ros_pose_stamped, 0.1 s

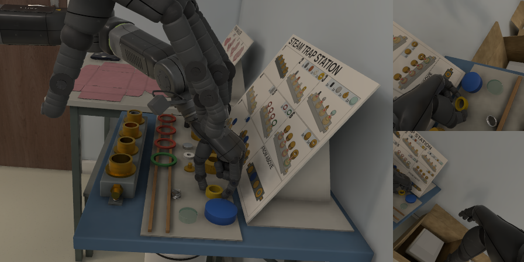R 472 -340 283, 0 0 -100, 100 0 0, 96, tips 15 -12 123, 21 106 124, 4 106 125, -13 107 122, -28 104 102. L 622 -52 19, 0 1 -100, -84 54 0, 17, tips 15 -24 124, 15 -68 125, 7 -43 74, -10 -40 66, -21 -40 59. Base. Camera 478 -603 386, 15 90 -41, 99 -12 11
right_pose: {position: {x: 0.4722, y: -0.3400, z: 0.2829}, orientation: {x: -0.707, y: -0.707, z: 0.001, w: 0.001}}
right_gripper: {position: 0.0960}
right_thumb: {thumb_x: 0.0150, thumb_y: -0.0120, thumb_z: 0.1231}
right_index: {index_x: 0.0211, index_y: 0.1057, index_z: 0.1242}
right_middle: {middle_x: 0.0040, middle_y: 0.1063, middle_z: 0.1253}
right_ring: {ring_x: -0.0125, ring_y: 0.1067, ring_z: 0.1216}
right_little: {little_x: -0.0281, little_y: 0.1044, little_z: 0.1022}
left_pose: {position: {x: 0.6218, y: -0.0522, z: 0.0191}, orientation: {x: -0.481, y: 0.877, z: 0.003, w: 0.001}}
left_gripper: {position: 0.0170}
left_thumb: {thumb_x: 0.0147, thumb_y: -0.0236, thumb_z: 0.1244}
left_index: {index_x: 0.0148, index_y: -0.0677, index_z: 0.1252}
left_middle: {middle_x: 0.0066, middle_y: -0.0434, middle_z: 0.0740}
left_ring: {ring_x: -0.0096, ring_y: -0.0401, ring_z: 0.0657}
left_little: {little_x: -0.0209, little_y: -0.0395, little_z: 0.0592}
base: {forward: 0.0000, left: 0.0000, turn_left: 0.000}

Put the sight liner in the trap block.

right_pose: {position: {x: 0.4722, y: -0.3401, z: 0.2831}, orientation: {x: -0.707, y: -0.707, z: 0.000, w: 0.001}}
left_pose: {position: {x: 0.6217, y: -0.0523, z: 0.0193}, orientation: {x: -0.481, y: 0.877, z: 0.003, w: 0.001}}
left_gripper: {position: 0.0164}
left_thumb: {thumb_x: 0.0147, thumb_y: -0.0245, thumb_z: 0.1243}
left_index: {index_x: 0.0148, index_y: -0.0667, index_z: 0.1254}
left_middle: {middle_x: 0.0066, middle_y: -0.0435, middle_z: 0.0741}
left_ring: {ring_x: -0.0097, ring_y: -0.0400, ring_z: 0.0656}
left_little: {little_x: -0.0206, little_y: -0.0395, little_z: 0.0593}
base: {forward: 0.0001, left: 0.0000, turn_left: 0.000}
